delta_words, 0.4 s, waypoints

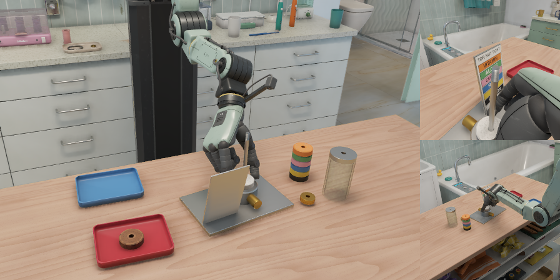R 93 528 787, 40 85 -34, -65 0 -76, 28, tips 21 23 149, 20 86 150, 8 54 77, -14 52 68. Camera 1438, 1 48 88, 100 -3 0

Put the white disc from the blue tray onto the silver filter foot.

R left 3 up 6 away 2 open 8t500493500i499508500m500499504r500499503
